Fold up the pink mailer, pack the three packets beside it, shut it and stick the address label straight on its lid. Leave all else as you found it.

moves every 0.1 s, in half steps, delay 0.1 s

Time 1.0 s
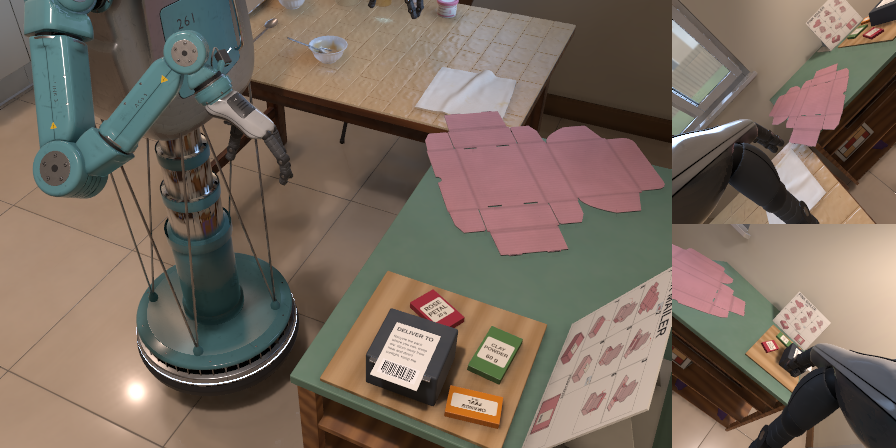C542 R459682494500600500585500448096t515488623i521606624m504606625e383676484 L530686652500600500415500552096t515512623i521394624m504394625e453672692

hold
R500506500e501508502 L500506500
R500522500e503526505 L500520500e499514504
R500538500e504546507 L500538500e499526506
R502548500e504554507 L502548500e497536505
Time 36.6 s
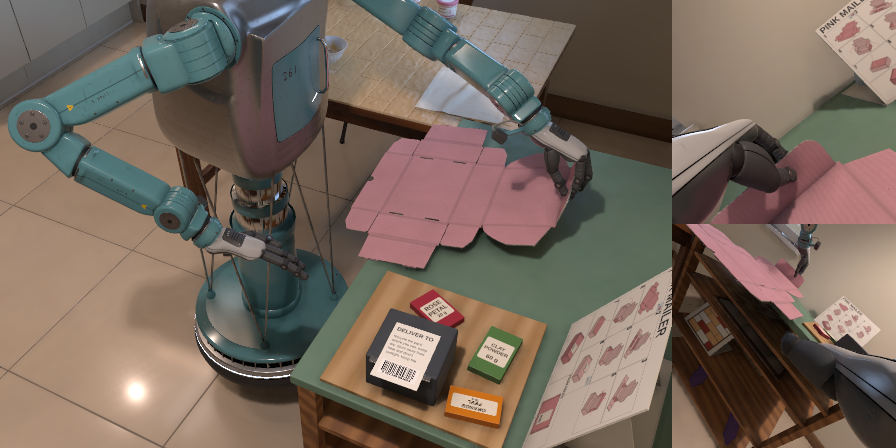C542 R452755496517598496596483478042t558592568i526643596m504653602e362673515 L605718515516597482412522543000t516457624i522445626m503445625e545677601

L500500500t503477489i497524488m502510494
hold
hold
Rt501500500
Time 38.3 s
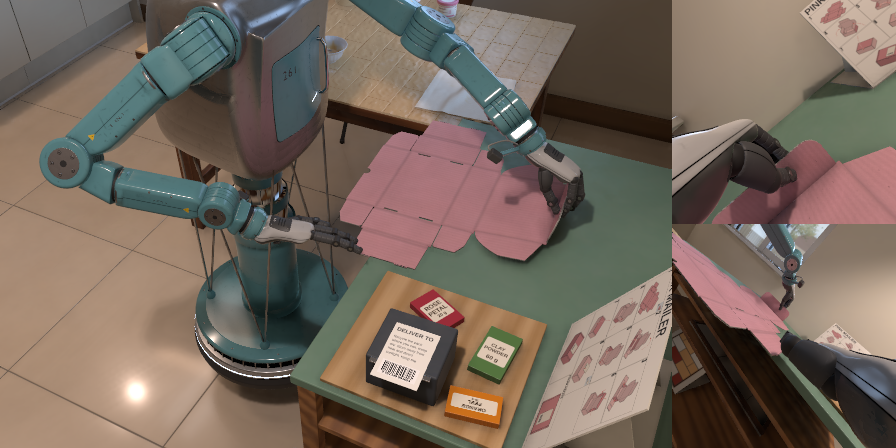C542 R483745497534594496593466488042t557591568i526643596m504653602e374693510 L603731514513598484413519545000t516457624i522445626m505445625e544676598

R583476542503486523500t501500500 L498512500e500504500
R579474549502488527500t502501500
R580474552501488529500
R579474549501488529500t499500499
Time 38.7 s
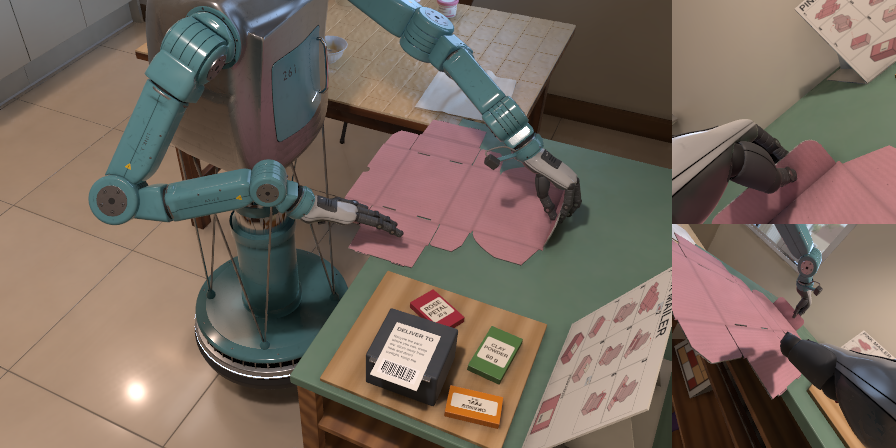C542 R500741506519598499598481497042t557591568i526643596m504653602e396708503 L603734515512598484413519546000t516457624i522445626m505445625e543677598

R573474546501490531500
R566474544500492533500t498500500
R557476544500494535500
R554478542498496536500t501500501
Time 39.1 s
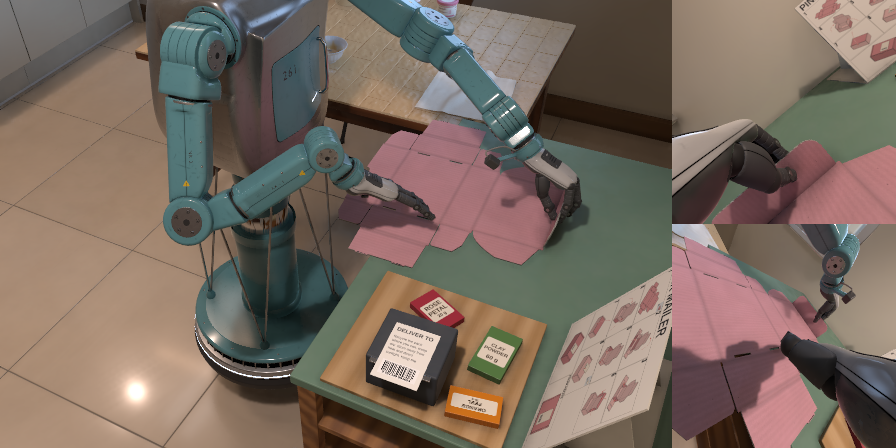C542 R516735518493600499600507505042t556591568i526643596m504653602e437717500 L603734515512598484413518546000t516457624i522445626m505445625e543677598

R556478542498496536500t502500501
R558478542498496536500 Lt503478490m500511494
R560478543498496536500t499500499e623454521
R562480543498498536500e617438511
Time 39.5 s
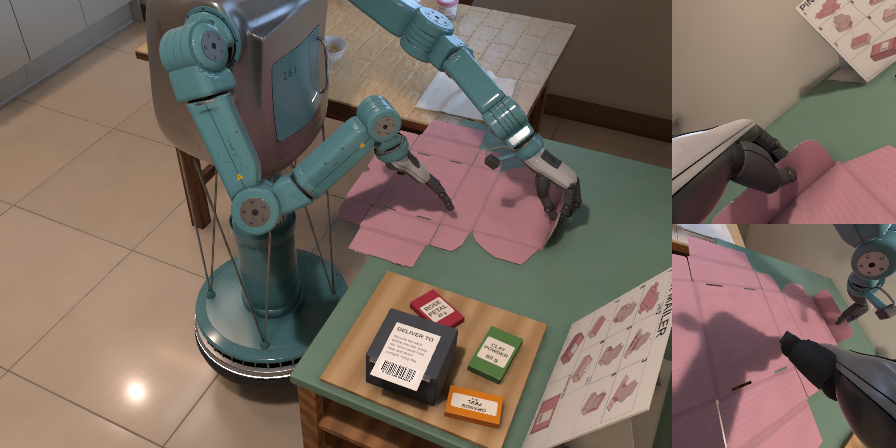C542 R527731527465594497593535507042t558591569i526643596m504653602e466710505 L603734515512598484413518546000t516457624i522445626m505445625e543677598

R564482542498498534500t498500499e610426514
R548488532498498524500t500499500e577440514
R522494513500500510500t501500500
Rt502500501
